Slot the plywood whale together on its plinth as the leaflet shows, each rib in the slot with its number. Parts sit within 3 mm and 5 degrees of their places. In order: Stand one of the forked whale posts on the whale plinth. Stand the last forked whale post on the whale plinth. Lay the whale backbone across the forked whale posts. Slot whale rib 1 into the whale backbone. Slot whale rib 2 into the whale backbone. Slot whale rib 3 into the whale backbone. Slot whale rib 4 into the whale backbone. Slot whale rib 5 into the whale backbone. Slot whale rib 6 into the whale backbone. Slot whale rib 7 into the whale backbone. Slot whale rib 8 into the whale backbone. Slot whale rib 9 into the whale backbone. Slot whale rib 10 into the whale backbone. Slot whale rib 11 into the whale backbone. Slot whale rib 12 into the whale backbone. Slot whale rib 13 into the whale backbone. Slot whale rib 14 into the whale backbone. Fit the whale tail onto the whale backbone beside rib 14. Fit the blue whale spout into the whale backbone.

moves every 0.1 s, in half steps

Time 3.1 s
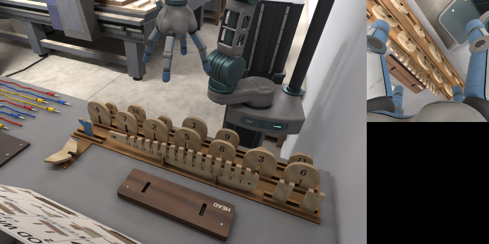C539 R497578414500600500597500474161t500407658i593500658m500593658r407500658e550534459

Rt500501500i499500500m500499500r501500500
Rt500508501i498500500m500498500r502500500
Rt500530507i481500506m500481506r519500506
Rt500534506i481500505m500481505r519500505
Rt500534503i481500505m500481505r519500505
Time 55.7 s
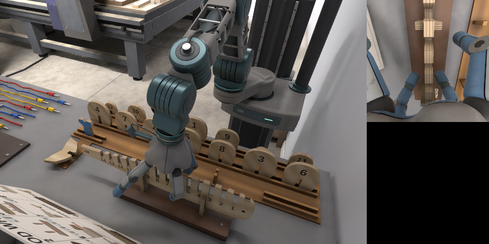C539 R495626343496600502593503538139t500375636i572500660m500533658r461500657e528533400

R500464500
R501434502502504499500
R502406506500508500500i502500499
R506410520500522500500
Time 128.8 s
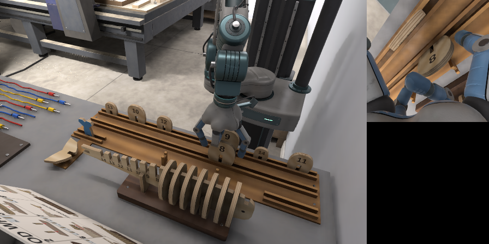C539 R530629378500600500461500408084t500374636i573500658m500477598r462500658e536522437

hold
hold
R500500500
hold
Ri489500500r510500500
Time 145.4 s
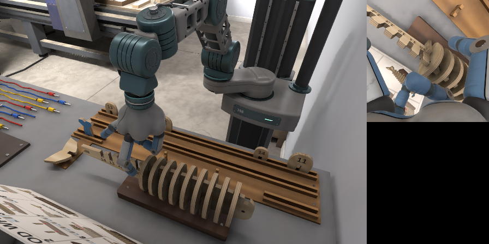C539 R480612350499600498588500453084t500374636i560500658m500477598r450500658e515537416

R471502605501560497500
R470510611501562497500
R470512611501562497500e496482582
R468512609502562499500
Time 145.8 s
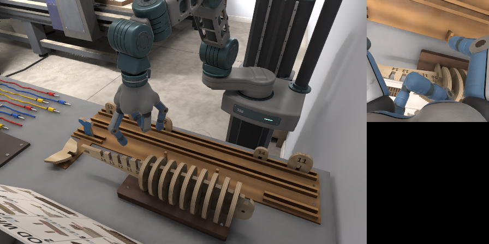C539 R473612375499600498555499417084t500374636i560500658m500477598r450500658e515531433

R468512612502562499500
R470512611502562499500
R470512611501562497500
R470512611501564497500
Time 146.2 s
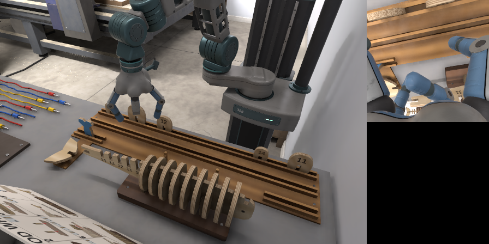C539 R467615399499600499513499401084t500374636i560500658m500477598r450500658e516528448

R468512609502562499500
R472510600502556499500
R475510590502550499500
R482516564502536499500
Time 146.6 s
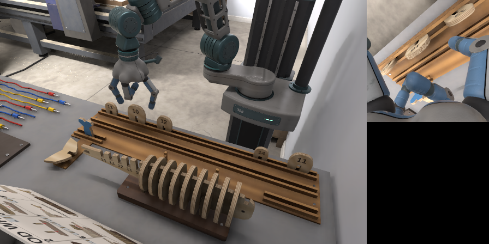C539 R461617420500600499471499404084t500374636i560500658m500477598r450500658e517526459

R489518538502522499500
R495512515502510499500
hold
R500502500501500502500
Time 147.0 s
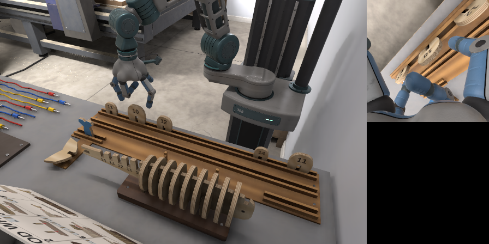C539 R460620425501600500461500408084t500374636i560500658m500477598r450500658e516526460

hold
hold
R500514500
R502530499
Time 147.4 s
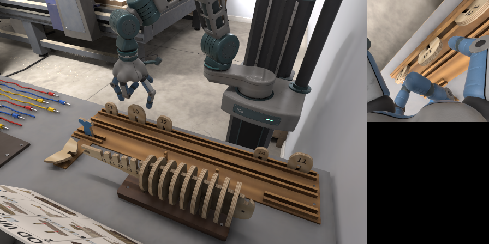C539 R460621425500600500461500408084t500374636i560500658m500477598r450500658e516526460

R502540499
R500540500
R501538502
R500532500
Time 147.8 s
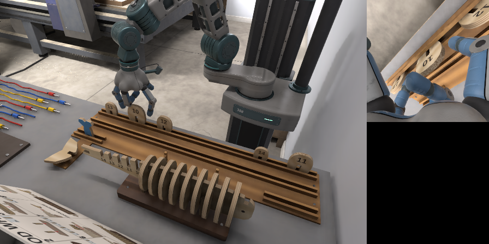C539 R460629425500600500461500408084t500374636i560500658m500477598r450500658e513528458

R500518500
R500506500
hold
hold
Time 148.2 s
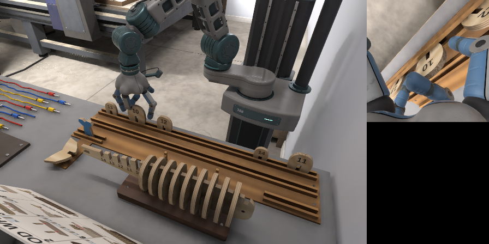C539 R460632425500600500461500408084t500374636i560500658m500477598r450500658e512529458

hold
Ri485500500r511500500
hold
Ri486500500r511500500
Rr510500500
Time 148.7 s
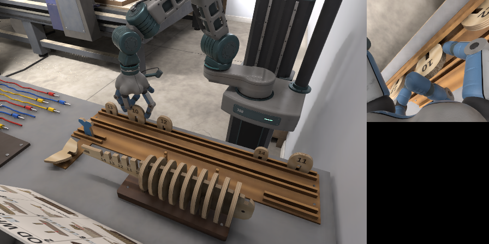C539 R460632425500600500461500408084t500374636i548500658m500477598r459500658e512529458

Ri493500499r511500499
Ri489500498r513500498
Ri485500497
Ri483500496
hold
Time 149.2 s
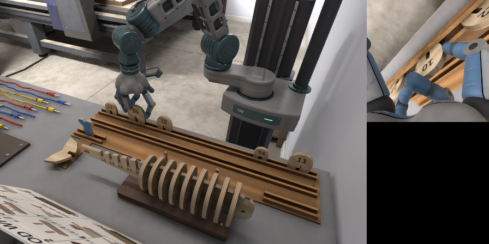C539 R460632425500600500461500408084t500374636i547500658m500477598r461500659e512529458

Ri483500496
hold
hold
R500478500
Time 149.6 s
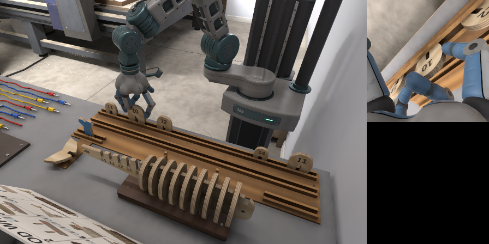C539 R460631425500600500461500408084t500374636i546500658m500477598r461500660e512529458

R501452497500498500500
R503424483500490500500
R508412464500478500500e521492503
R515424431500460500500
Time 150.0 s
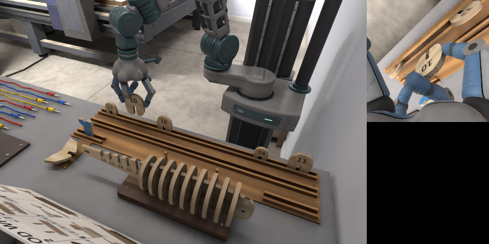C539 R461615420499600500471500404084t500374636i546500658m500477598r460500660e517526459

R521444405501444497500
R524458386501434497500
R523464385500432500500
R525464388500432500500
